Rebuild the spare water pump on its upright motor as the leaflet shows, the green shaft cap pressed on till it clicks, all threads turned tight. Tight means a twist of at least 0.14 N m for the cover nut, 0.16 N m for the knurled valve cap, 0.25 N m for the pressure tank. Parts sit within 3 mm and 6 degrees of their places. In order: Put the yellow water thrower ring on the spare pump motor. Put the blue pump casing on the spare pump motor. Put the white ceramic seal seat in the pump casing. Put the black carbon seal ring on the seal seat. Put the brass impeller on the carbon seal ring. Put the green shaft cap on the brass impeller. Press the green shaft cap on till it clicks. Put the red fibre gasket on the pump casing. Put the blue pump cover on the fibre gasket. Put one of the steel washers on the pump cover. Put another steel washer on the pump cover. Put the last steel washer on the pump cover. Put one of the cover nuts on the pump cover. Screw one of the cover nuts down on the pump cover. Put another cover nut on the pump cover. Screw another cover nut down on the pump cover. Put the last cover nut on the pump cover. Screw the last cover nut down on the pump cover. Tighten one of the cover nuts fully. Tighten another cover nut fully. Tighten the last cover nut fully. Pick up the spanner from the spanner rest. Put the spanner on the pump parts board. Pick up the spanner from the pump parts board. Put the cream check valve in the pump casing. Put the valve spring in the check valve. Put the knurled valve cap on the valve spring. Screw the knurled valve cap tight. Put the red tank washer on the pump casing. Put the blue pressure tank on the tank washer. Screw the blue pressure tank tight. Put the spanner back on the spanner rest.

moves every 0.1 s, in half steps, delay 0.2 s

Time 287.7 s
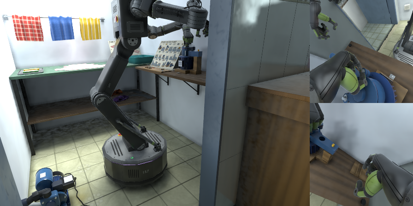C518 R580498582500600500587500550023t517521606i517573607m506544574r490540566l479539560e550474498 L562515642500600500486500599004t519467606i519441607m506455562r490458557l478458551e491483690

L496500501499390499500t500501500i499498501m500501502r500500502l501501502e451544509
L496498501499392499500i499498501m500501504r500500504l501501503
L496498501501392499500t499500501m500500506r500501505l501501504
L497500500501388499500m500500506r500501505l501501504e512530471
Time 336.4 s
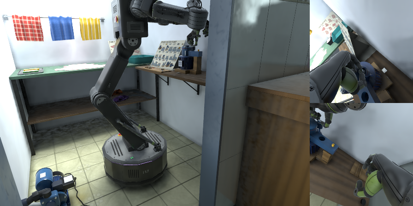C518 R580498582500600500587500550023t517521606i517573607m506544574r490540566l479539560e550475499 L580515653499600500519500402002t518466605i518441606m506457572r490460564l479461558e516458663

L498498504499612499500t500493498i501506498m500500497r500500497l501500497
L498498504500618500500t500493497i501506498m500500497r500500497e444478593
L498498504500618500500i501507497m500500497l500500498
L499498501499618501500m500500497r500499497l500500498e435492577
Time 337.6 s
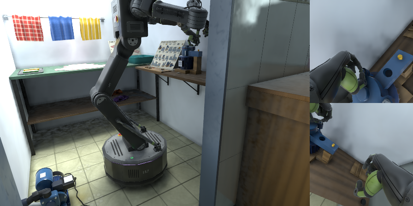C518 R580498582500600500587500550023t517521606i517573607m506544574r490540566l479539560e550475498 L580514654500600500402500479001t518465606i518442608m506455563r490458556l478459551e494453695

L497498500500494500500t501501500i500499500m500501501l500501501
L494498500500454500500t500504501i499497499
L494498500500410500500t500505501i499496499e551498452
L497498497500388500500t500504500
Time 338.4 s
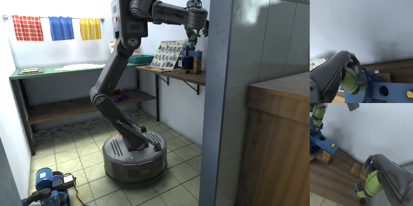C518 R580498582500600500587500550023t517521606i517573607m506544574r490540566l479539560e550475498 L580514654500600499463499407008t518470606i518436607m506456565r490458558l478460552e509455678

L495500497500396500500i501505500m500500506
L494498500500424500500t500500499i500500498m500500501r500500501l500499501
L494498503501464501500t501498498i500502497m500500498r500500498l500499498
L494498503501514501500t502495496i501505496m500500497r500500497e497494508
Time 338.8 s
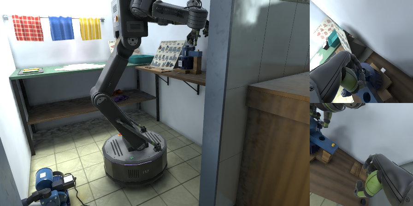C518 R580498582500600500587500550023t517521606i517573607m506544574r490540566l479539560e550474498 L580514653500600500534500406004t517467607i518440608m506457574r490459566l479461560e517459658

L496498504501558499500t501494497i501505498m500500497r500500497l501500497
L497496505499584499500t501493497i501506498m500500497r500500497l501499498
L498496504499602499500m500500497r500500497l501499498e463480587
L498496504500612500500m500500497r500500497l500500498
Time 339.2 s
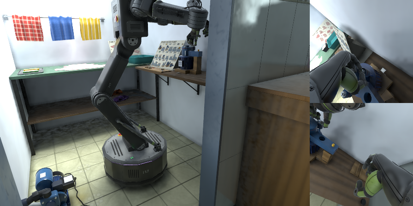C518 R579498582500600500587500550023t517521606i517573607m506544574r490540566l479539560e550475498 L580515653500600500494500400002t518466605i519442606m506456570r490459562l479460556e514458668

L498496504500618500500t500492497i501505498m500500497r500500497l500500498e445476592
L500498503500620500500i501506498m500500497l500500498
L499496501499620501500m500500497r500499497l500499498
L499494501497612500500t501495498i501504499r500500498e441492563
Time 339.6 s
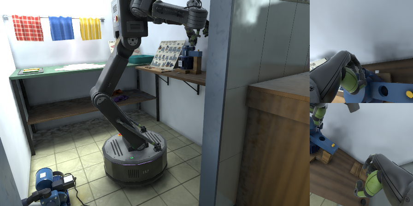C518 R579498582500600500587500550023t517521606i517573607m506544574r490540566l479539560e550476498 L580515654500600501427500431001t517465605i519442607m506456567r491460559l479460554e503454687

L499496501499572499500t500499499i500502499m500500501r500500501l500500501
L499496501500522497500t500502500i500500499m500500502
L496500498499460499500t500504501i500498499
L496498498499410499500t500504500i500496499m500500501
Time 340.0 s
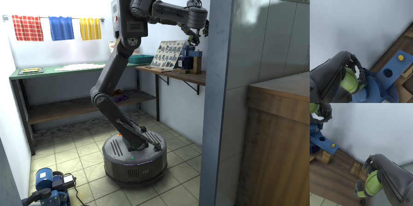C518 R580498583500600500587500550023t517521606i517573607m506544574r490540566l479539560e550475498 L580514654500600501403500477001t518465605i518442607m506456566r491459559l479459554e495452695

L497498497500386500500i500497500e565508429
L499498499501382499500
L497498497501382499500i499498501m500500503r500500502l500501502
L497498497501382501500t500496501i500504501m500500507r499500506l500502505e560520396
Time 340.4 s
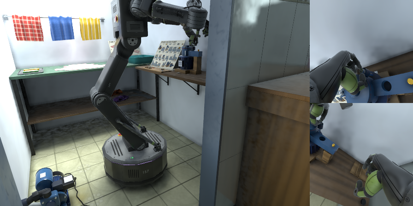C518 R579498582500600500587500550023t517521606i517573607m506544574r490540566l479539560e550475498 L579514654500600499444500417007t517469605i518438607m506456567r491459560l479459554e506454683

L497498497501388501500i500504501
L497496497503396500500
L493500498501424501500t500500499i500500499r500500501
L493498501500464500500t501497498i500501498m500500498r500500498l501499498
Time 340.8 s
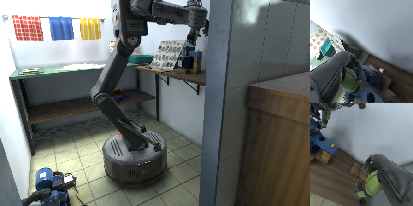C518 R580498582500600500587500550023t517521606i517573607m506544574r490540566l479539560e549474498 L580514653500600500522500403003t517467607i518441608m507457574r490460565l478461559e516459662

L494498503500512500500t501495497i501505497m500500497r500500497
L496498504501558499500t501497498i501503498m500500497l501499497e484486557
L497496505500586500500t500497499i500503499m500500497r500500497l501500498
L497496505500600500500t500496499i500503499m500500497r500500497l500500498
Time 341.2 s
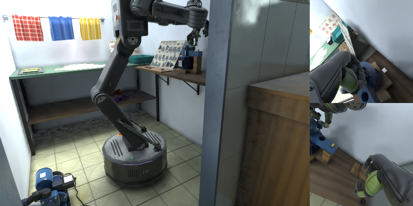C518 R580498582500600500587500550023t517521606i517573607m506544574r490540566l479539560e550474498 L580515653500600500519500402002t518466605i519441607m507456571r490459563l479460557e516458663

L498494504499612499500i500503499m500500497l500500498
L498498504499618501500t500494497i501504498m500500497r500499497l500500498e442482592
L498498504499620501500t500493497i501505498m500500497l500499498
L499496501499620499500m500500497r500499497l500499498e436488579
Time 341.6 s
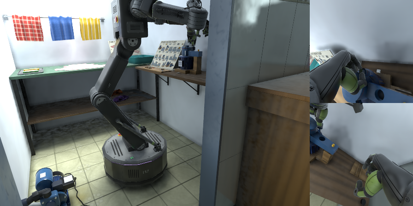C518 R579498582500600500587500550023t517521606i517573607m506544574r490540566l479539560e550475498 L580515654499600500444500417002t518466606i518442606m507456568r490459560l479460554e506455682

L499496501499612499500t500493497i501506498m500500497l500499498
L499494501499570499500r500499498l500499498
L499494501499526499500i501507497m500499498
L497498500499506499500
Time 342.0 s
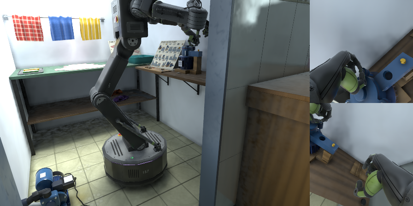C518 R579498582500600500587500550023t517521606i517573607m506544574r490540566l479539560e550475498 L580514654499600500403500476001t518465606i519441607m507456564r490458557l478459552e495453695

hold
hold
L496496501500502500500t500496498i501505498r500499499
L496498501500496500500t500499499i500502499r500499500
